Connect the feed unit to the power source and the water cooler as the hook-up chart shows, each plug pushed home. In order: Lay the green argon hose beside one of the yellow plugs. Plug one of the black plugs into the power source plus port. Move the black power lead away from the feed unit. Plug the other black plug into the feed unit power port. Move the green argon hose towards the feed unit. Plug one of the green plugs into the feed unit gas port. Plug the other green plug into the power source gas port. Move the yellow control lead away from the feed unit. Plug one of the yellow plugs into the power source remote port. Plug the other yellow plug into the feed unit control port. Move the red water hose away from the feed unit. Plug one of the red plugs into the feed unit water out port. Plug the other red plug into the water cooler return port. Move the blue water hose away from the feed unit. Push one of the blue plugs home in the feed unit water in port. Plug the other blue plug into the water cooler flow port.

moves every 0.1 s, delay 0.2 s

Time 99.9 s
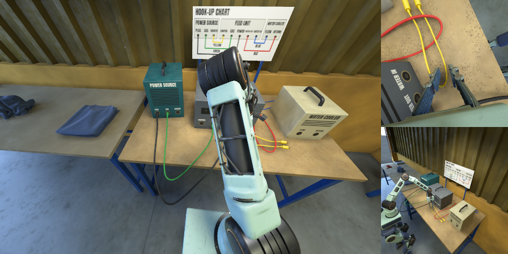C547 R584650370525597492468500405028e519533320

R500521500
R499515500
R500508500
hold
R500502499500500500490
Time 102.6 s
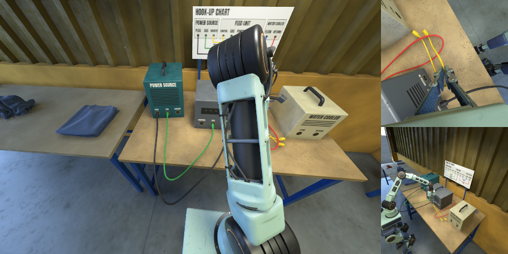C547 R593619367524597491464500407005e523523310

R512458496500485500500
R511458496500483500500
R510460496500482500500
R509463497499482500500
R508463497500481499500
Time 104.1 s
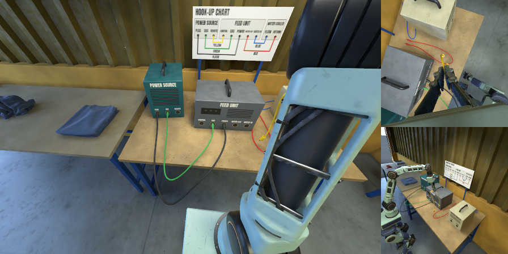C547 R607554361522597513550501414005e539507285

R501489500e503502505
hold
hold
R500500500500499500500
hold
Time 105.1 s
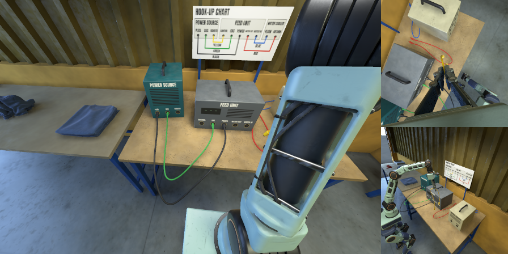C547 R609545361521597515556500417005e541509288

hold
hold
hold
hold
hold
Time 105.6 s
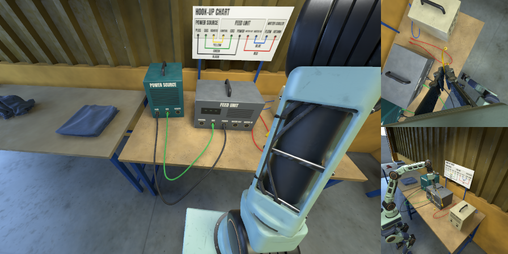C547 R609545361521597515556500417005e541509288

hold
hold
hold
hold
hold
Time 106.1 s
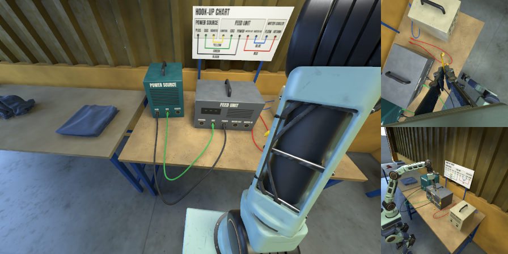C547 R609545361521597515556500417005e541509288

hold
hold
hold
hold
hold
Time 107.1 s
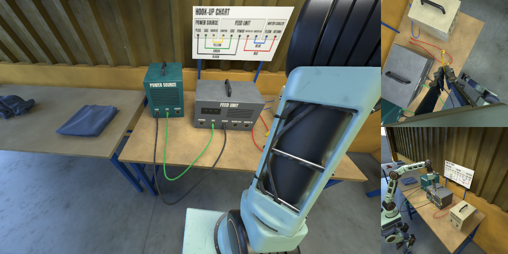C547 R609545361521597515556500417005e541509288

hold
hold
hold
hold
hold
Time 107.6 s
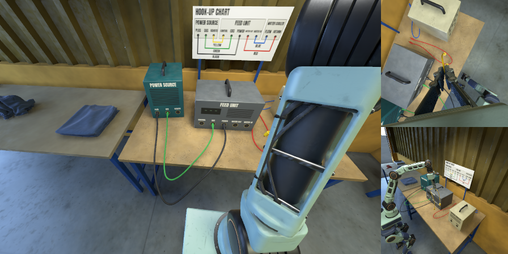C547 R609545361521597515556500417005e541509288

hold
hold
hold
hold
hold
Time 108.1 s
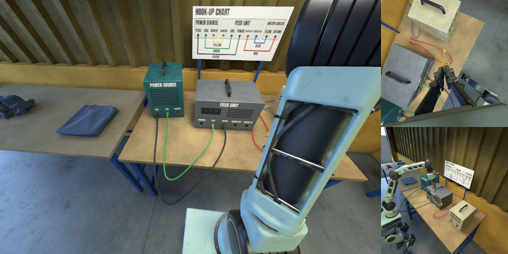C547 R609545361521597515556500417005e541509288

hold
hold
hold
hold
hold
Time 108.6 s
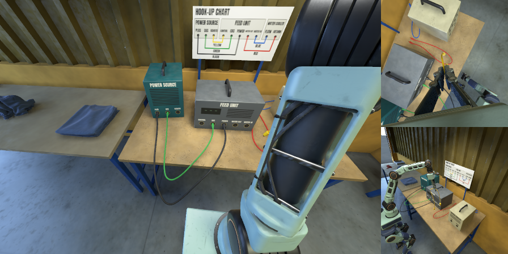C547 R609545361521597515556500417005e541509288

hold
hold
hold
hold
hold
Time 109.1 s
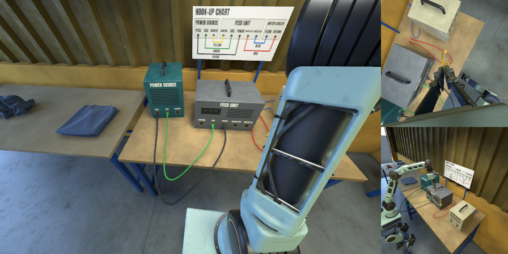C547 R609545361521597515556500417005e541509288

hold
hold
hold
hold
hold
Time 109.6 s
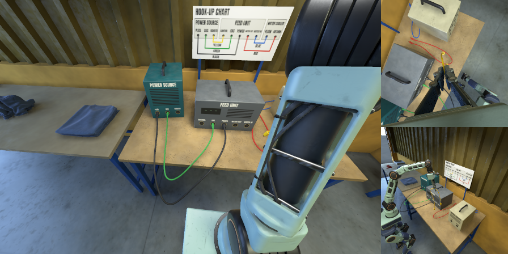C547 R609545361521597515556500417005e541509288

hold
hold
hold
hold
hold
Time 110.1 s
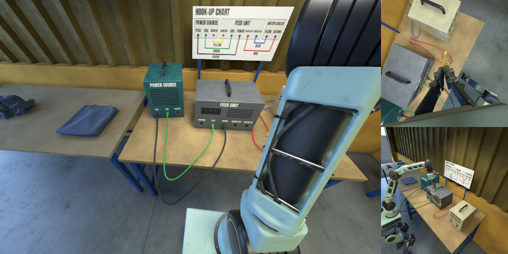C547 R609545361521597515556500417005e541509288

hold
hold
hold
hold
hold
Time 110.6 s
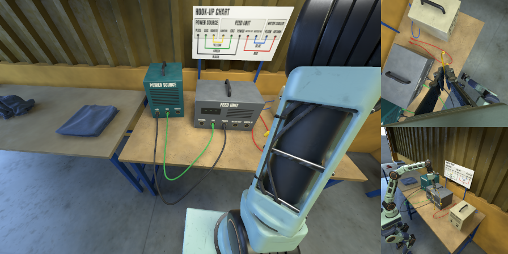C547 R609545361521597515556500417005e541509288

hold
hold
hold
hold
hold
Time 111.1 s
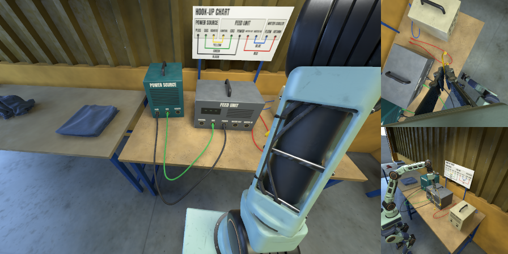C547 R609545361521597515556500417005e541509288

hold
hold
hold
hold
hold
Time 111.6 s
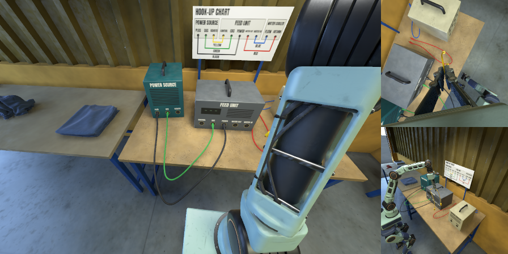C547 R609545361521597515556500417005e541509288

hold
hold
hold
hold
hold
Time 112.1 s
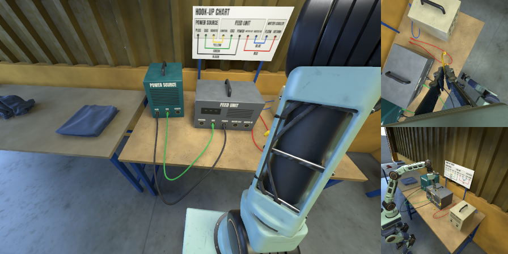C547 R609545361521597515556500417005e541509288

hold
hold
hold
hold
hold
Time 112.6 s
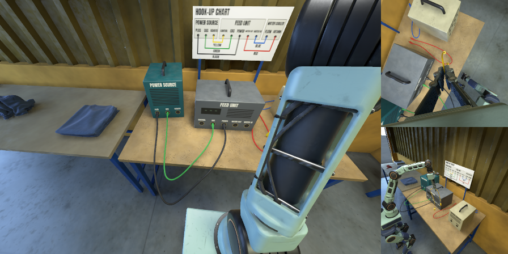C547 R609545361521597515556500417005e541509288

hold
hold
hold
hold
hold
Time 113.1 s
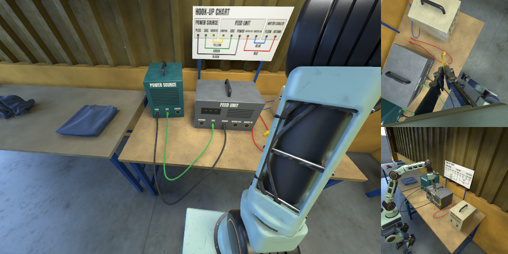C547 R609545361521597515556500417005e541509288

hold
hold
hold
hold
hold
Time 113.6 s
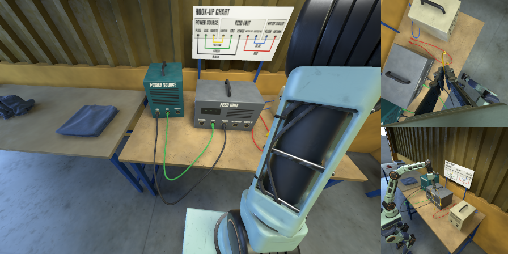C547 R609545361521597515556500417005e541509288

hold
R488500500
R476500500500499500500
R464499500499496500500
R458499499499493501500
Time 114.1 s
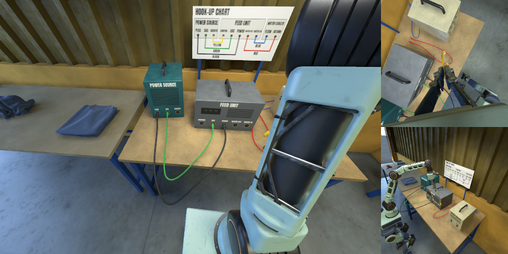C547 R607545361521597515556501417005e540508287

R454500499499491502500
R451500499498489502500
R450501500498488502500
R451501500498487502500
R451500499498486502500
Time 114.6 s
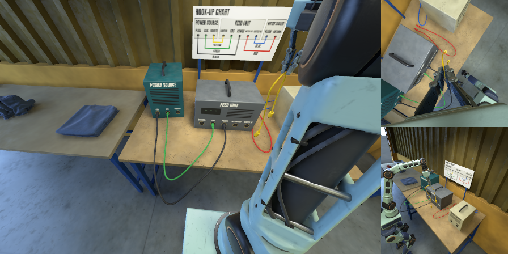C547 R584545361518597516567500425005e535504275

R451501500498485503500
R450502502497485502500
R451502503497485502500
R451503504497485502500
R452503504497485502500
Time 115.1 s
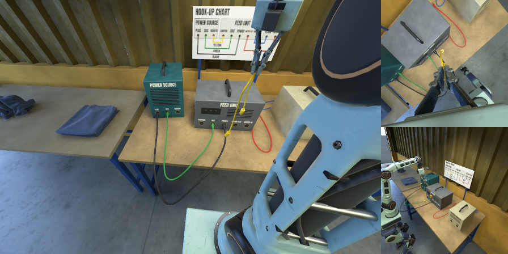C547 R557546362511598516584500445005e534503269

R451504507497485502500
R451505508498486502500
R452506509498486501500
R453506510498487501500
R453508512498488501500e480508519
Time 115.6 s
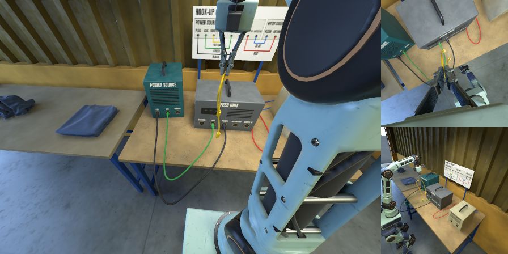C547 R531548365504599512596500471005e529504273

R453509514498490501500e478510521
R455511518499492501500
R460513521499494501500
R464517526
R468521530
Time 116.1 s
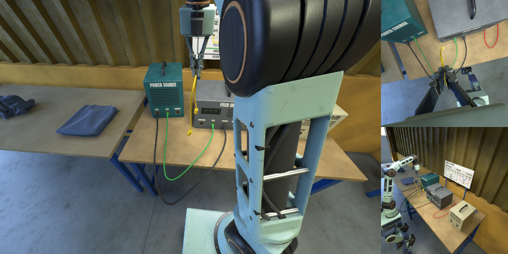C547 R505552373501600509600499491005e519509285

R475528530
R482534526
R490540515
R496545503
R502545491
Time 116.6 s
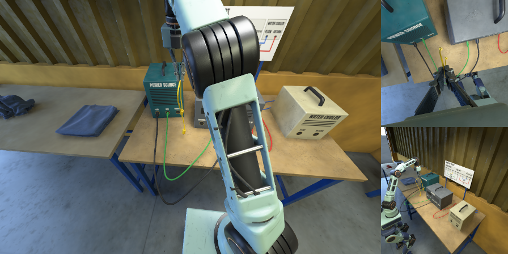C547 R490566388501600508600500494005e509520301

R505544484
R506543480
R507543477
R507542475e502491482
R506540474
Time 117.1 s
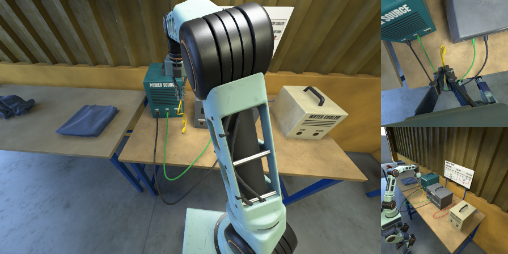C547 R490590384500600509600500494005e510515293

R505540472
R505537471
R504537470
R504537469500499500500
R504537469
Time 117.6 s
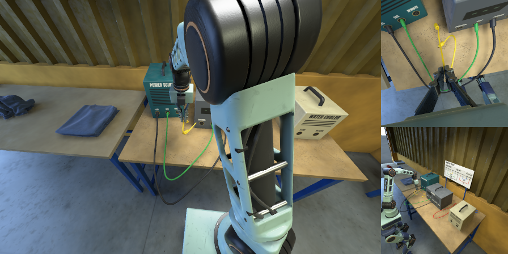C547 R493613369500600509600500493005e512510284

R504537469
R503538469
R502538470
R502537471
R502537473
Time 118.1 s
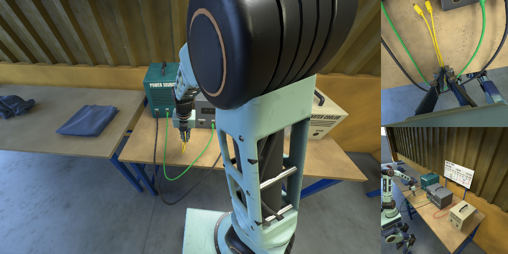C547 R495634353500600509600500494005e512509281

R501534478
R501530483
R501525488
R500520491
R500511496
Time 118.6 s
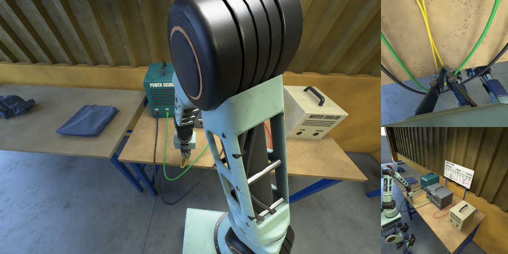C547 R495653340500600509600500494005e508512284

hold
hold
hold
R500500500500500500528
hold
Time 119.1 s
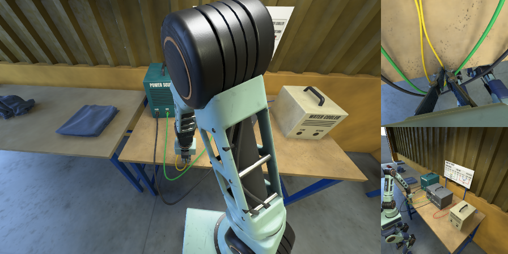C547 R495659338500600509600500494005e506514288

hold
hold
hold
hold
R500498500
